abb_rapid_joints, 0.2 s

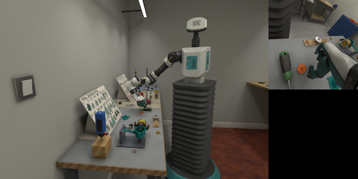R joints 1 47 105 87 -87 -58, 361 -317 861, -15 9 -99, 26 96 4, 29, tips 16 16 107, 16 77 107, 6 43 75, -10 40 66, -22 39 60. Torso joints 390. Base. Camera 1403 432 1300, -76 -61 -21, -62 78 -2
MoveAbsJ [0.6,47.5,105.0,87.0,-87.3,-58.3], vmax, fine, tool0;
g_MoveTo 29.1;
Set_thumb [16.0,16.3,106.9];
Set_index [16.1,77.3,107.1];
Set_middle [5.9,43.5,74.6];
Set_ring [-9.9,39.9,65.8];
Set_little [-21.7,39.0,60.0];
Set_torso [389.7];
Set_base [0.0,0.0,0.0];

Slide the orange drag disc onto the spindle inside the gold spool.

MoveAbsJ [-0.7,49.4,105.3,87.2,-88.1,-68.6], vmax, fine, tool0;
Set_thumb [16.5,16.2,106.7];
Set_index [16.1,77.5,107.1];
Set_middle [5.9,43.5,74.7];
Set_ring [-9.9,39.9,65.6];
Set_little [-21.5,39.0,60.1];
